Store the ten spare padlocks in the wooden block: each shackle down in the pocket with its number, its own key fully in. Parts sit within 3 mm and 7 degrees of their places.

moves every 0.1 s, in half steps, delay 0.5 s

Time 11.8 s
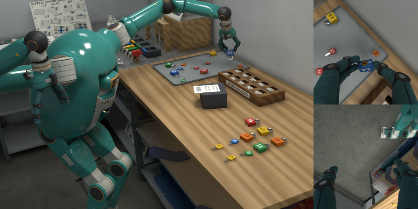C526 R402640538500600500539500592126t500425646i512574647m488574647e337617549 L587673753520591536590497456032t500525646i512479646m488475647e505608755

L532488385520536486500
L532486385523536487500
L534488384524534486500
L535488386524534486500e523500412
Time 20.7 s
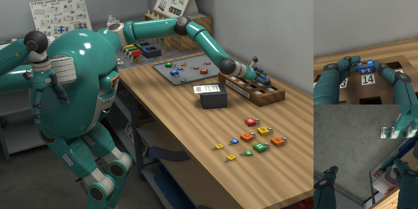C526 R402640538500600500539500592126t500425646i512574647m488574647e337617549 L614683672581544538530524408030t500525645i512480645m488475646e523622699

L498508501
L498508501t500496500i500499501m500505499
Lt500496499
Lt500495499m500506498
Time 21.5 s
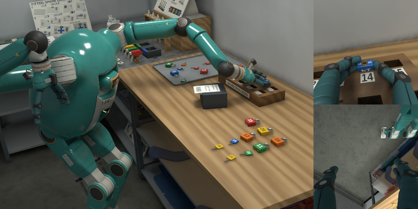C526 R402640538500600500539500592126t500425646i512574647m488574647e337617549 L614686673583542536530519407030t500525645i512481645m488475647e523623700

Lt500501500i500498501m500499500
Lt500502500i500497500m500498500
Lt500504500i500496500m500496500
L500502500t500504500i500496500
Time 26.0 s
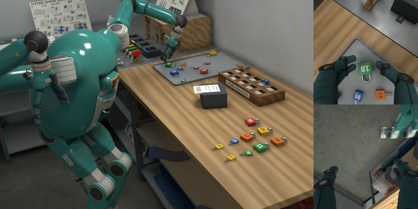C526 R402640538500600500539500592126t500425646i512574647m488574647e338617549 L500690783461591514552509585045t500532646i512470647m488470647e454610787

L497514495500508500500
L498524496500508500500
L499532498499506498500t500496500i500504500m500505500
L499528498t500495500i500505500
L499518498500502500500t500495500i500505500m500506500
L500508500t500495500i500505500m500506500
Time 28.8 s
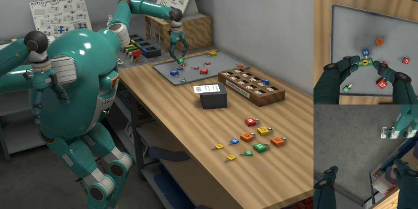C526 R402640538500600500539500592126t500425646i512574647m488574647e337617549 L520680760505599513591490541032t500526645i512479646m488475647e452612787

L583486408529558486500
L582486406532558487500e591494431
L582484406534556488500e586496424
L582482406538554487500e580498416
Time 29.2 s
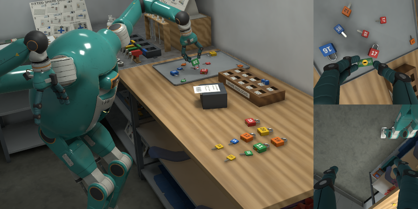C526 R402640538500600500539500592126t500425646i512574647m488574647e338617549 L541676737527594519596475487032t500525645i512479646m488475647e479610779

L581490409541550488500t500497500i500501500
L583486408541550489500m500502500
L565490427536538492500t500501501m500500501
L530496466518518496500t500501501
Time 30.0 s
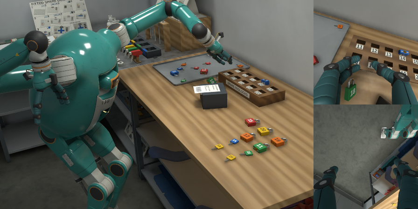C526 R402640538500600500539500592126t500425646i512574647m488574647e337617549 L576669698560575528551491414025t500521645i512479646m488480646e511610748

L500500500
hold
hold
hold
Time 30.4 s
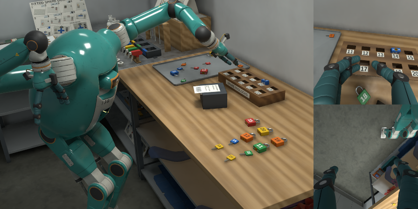C526 R402640538500600500539500592126t500425646i512574647m488574647e337617549 L580668694563572529544498410026t500522646i512479646m488479646e514611743

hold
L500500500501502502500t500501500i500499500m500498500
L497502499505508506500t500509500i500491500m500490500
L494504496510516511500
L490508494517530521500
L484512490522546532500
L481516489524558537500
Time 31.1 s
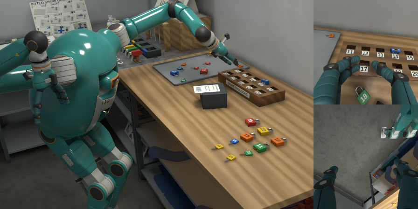C526 R402640538500600500539500592126t500425646i512574647m488574647e337617549 L580668694564572529544497410026t500522646i512479646m488479646e514611743

L481516487525566539500
L481516487525570539500
L481516487522572536500
L479518488518576534500e496498506
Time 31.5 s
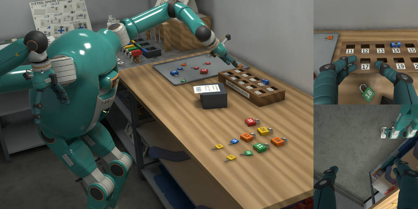C526 R402640538500600500539500592126t500425646i512574647m488574647e337617549 L578670693559577526527511404044t500531646i512470646m488470646e513610744

L480518490514576531500e497496504
L481518487511578528500
L481520487508580527500
L480520490505580524500
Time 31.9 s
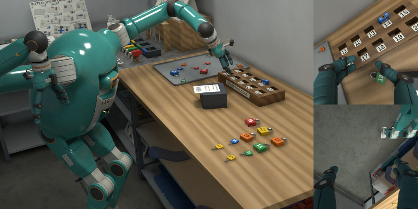C526 R402640538500600500539500592126t500425646i512574647m488574647e337617549 L574674690544588515472530409045t500531646i512470646m488469646e513610745

L479518488501580522500
L481518487496582520500
L481520487492582517500
L481522489491580513500e501512502
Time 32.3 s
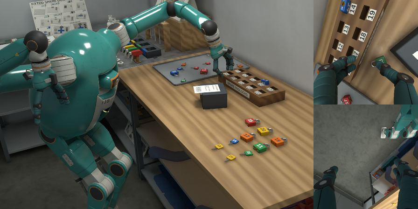C526 R402640538500600500539500592126t500425646i512574647m488574647e337617549 L569678687530595505426526438045t500531646i512470646m488469646e512610746

L482524491487574510500
L487526491488558508500
L490530494491542504500
L494526496495524503500
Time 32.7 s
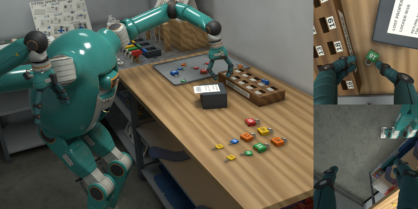C526 R402640538500600500539500592126t500425646i512574647m488574647e337617549 L564682684512599493401511494045t500531646i512470646m488469646e513613746

L497518499498510501500
L500510500
hold
L500500500
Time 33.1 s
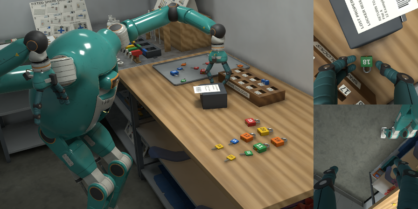C526 R402640538500600500539500592126t500425646i512574647m488574647e337617549 L560688681495598482412505548045t500531646i512470646m488469646e514618746

hold
hold
L500506500
L500514500500502500500
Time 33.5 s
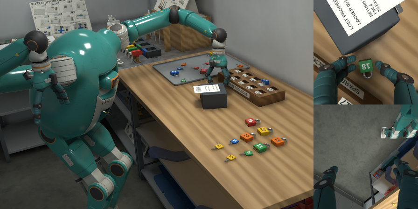C526 R402640538500600500539500592126t500425646i512574647m488574647e337617549 L559692681493598481416505555045t500531646i512470646m488469646e514620746

L501522502
L501528502t500496500i500504500m500504500
L500524500t500495500m500505500
L500516500t500495500i500505500
L500508500t500495500i500504500m500505500
Lt500495500i500504500m500505500
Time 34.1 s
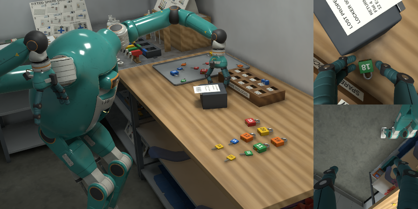C526 R402640538500600500539500592126t500425646i512574647m488574647e337617549 L559694681493598481417505555045t500531646i512470646m488469646e515621746

Lt500499500i500504500m500499500
Lt500497499i500501500m500502499
Lt500496499m500503499
Lt500495499i500501500m500505499
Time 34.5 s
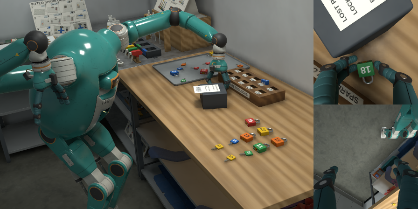C526 R402640538500600500539500592126t500425646i512574647m488574647e337617549 L559698681493598481417505555037t500527646i512473646m488473646e515622745

Lt500497500m500504500
Lt500499500i500501500m500501500
Lt500502500i500499500m500499500
Lt500503500i500497500m500498500
Lt500504500i500495500m500496500
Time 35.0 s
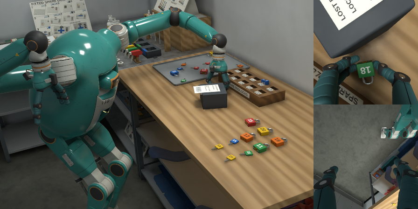C526 R402640538500600500539500592126t500425646i512574647m488574647e337617549 L559698681493598481417505555032t500524646i512477646m488474646e515622745

Lt500505500i500494500m500495500
Lt500506500i500494500m500497500
Lt500506500m500499500
hold
Lt500503499m500501500
hold
L500498500t500500499
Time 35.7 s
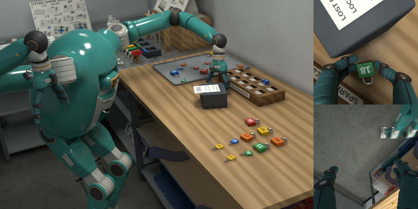C526 R402640538500600500539500592126t500425646i512574647m488574647e337617549 L559698681493598481417505555039t500528646i512474646m488470647e515622745

L500494500t500498500
L501484502
L501478502
L501472502
L500470500
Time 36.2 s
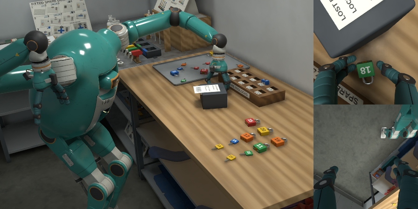C526 R402640538500600500539500592126t500425646i512574647m488574647e337617549 L559698681493598481417505555048t500534645i512470646m488469647e515622745

L500474500e497486504
L501482502e498488501
Le498494501
L500498500
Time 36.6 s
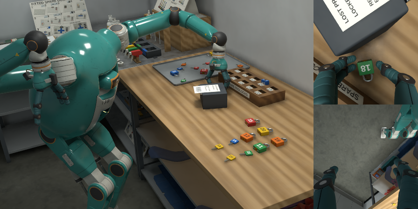C526 R402640538500600500539500592126t500425646i512574647m488574647e337617549 L559695681493598481417505555046t500532645i512470646m488469647e515621746

hold
hold
L499504498498500501500
L499512498
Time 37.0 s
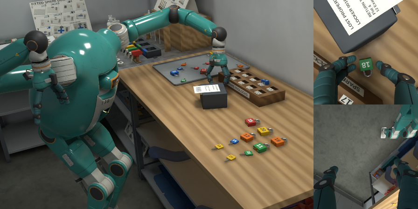C526 R402640538500600500539500592126t500425646i512574647m488574647e337617549 L559690682493598481417505555046t500532645i512470646m488469647e514619746

L501522497
L500528496
L499528498
L499526498t500497501i500504501m500505500
L500520500t500490501
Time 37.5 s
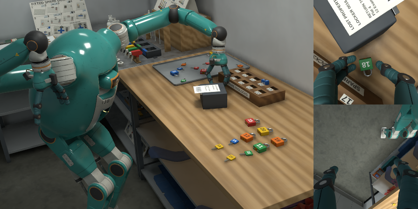C526 R402640538500600500539500592126t500425646i512574647m488574647e337617549 L559690681493598480417505555046t500532645i512470646m488469647e514619746

L498514501t500493500i500505500m500505500
L500506500t500494500i500506500m500505500
Lt500498499i500502499m500501499
Lt500495499i500503499m500504499
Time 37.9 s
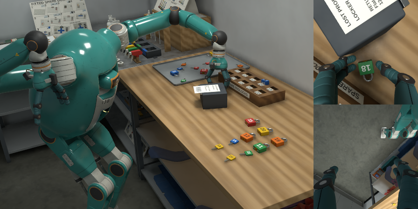C526 R402640538500600500539500592126t500425646i512574647m488574647e337617549 L559695681492598480417505555046t500532645i512470646m488469647e515621745

L500502500m500503499
Lm500504499
hold
Lt500497499m500503499
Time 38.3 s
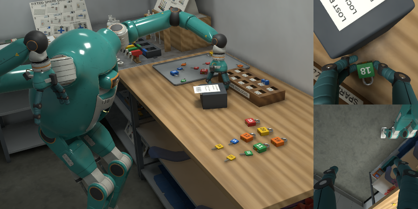C526 R402640538500600500539500592126t500425646i512574647m488574647e337617549 L559698681492598480417505555034t500525646i512475647m488474647e515622745

Lt500499500m500501500
Lt500501500i500499500m500499500
Lt500502500i500497500m500498500
Lt500504500i500496500m500497500
Lt500505500i500495500m500496500
Lt500508500i500495500
Lt500507500m500499500
Lt500506500
Lt500505500i500498500
hold
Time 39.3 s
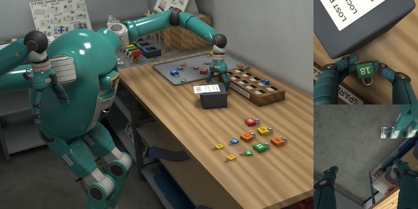C526 R402640538500600500539500592126t500425646i512574647m488574647e337617549 L559698681492598480417505555036t500526645i512475646m488471647e515622745

L500498500t500502501
L500494500
L501486502t500499501
L501478502t500497500
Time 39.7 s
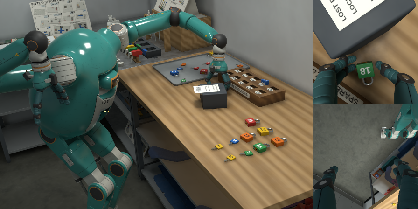C526 R402640538500600500539500592126t500425646i512574647m488574647e337617549 L559698681492598480417505555045t500532645i512471646m488469647e515622745

L501472502
L500470500
L500474500
L500482500t500499500
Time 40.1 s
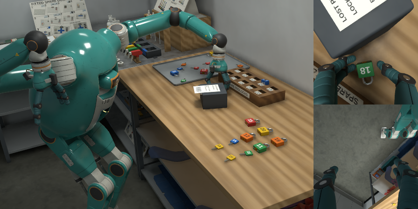C526 R402640538500600500539500592126t500425646i512574647m488574647e337617549 L559698681492598480417505555049t500535646i512469646m488469647e515622745

L500490500
hold
hold
hold
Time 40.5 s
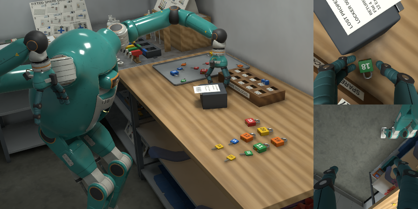C526 R402640538500600500539500592126t500425646i512574647m488574647e337617549 L559691681493598480417505555046t500532646i512469646m488469647e514620746

L502510499
L502520499e506500493
L502530499502502499500
L501534497t500495500i500503501m500504500
L499530498t500494500i500510501m500505500
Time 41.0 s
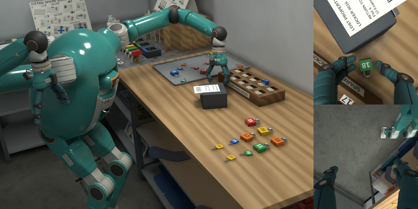C526 R402640538500600500539500592126t500425646i512574647m488574647e337617549 L559690681492598480417505555046t500532646i512469646m488469647e514619746

L498520501t500494500i500506500m500505500
L500510500t500494500i500506500m500505500
Li500503500m500505500
L500500500t500497499i500503499m500502499
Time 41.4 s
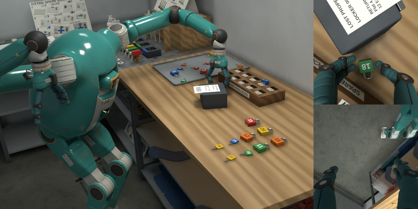C526 R402640538500600500539500592126t500425646i512574647m488574647e337617549 L560694681492598481417505556046t500532646i512469646m488469647e515620745

Lt500496498m500503499
Lt500495498i500504499m500505499
hold
L500498500
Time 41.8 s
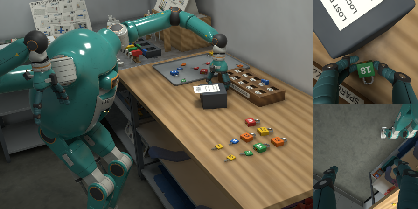C526 R402640538500600500539500592126t500425646i512574647m488574647e337617549 L559698681492598481417505556034t500525646i512476647m488474647e515622745

L500488500
L500476500502500499500
L501456497507500497500t500497500
L501444497512500497500
L501450497512500497500
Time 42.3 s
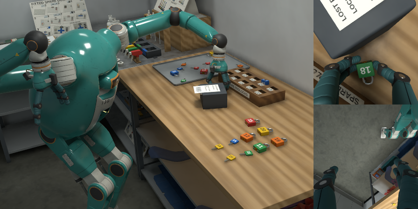C526 R402640538500600500539500592126t500425646i512574647m488574647e337617549 L559698681493598481417505556029t500524645i512481646m488474647e515622745

L499466498510500498500
L499482498
hold
Lt500496498
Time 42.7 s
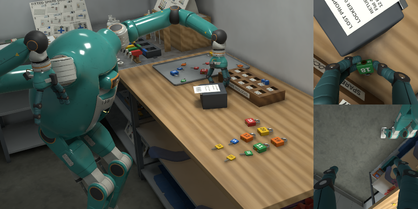C526 R402640538500600500539500592126t500425646i512574647m488574647e337617549 L560690681495599485417504556029t500524646i512482646m488474647e515618744

hold
Lt500496499
hold
L500498500499498498500t500495499i500501500m500507498
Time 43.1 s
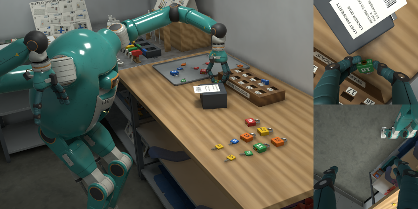C526 R402640538500600500539500592126t500425646i512574647m488574647e337617549 L560685680496599490417502556029t500524646i512482646m488474647e515616743

L504496500502488495500t500493498i500502500m500508498
L512490501506474493500t500492498m500509498
L520482500508454485500i500502499
L526474499511436477500i500502499e498472490
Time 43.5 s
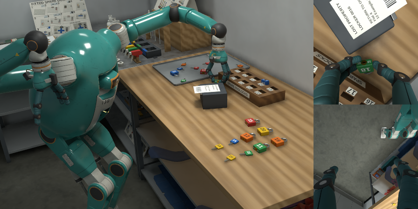C526 R402640538500600500539500592126t500425646i512574647m488574647e337617549 L560685680496599490417502556029t500524645i512482646m488474647e515616743

L530470499508422470500m500510497
L535468499502416466500
L536470501496416464500
L537468498492418460500
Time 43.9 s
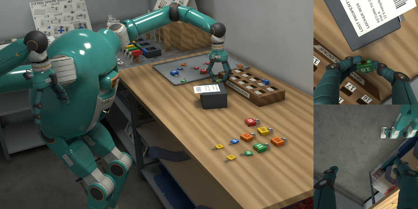C526 R402640538500600500539500592126t500425646i512574647m488574647e337617549 L562683681504600493408507539027t500523645i512484646m488473647e515615743

L537470498487420458500
L535470499480422454500
L536470501477424451500e506494480
L537470498472428449500e507496477
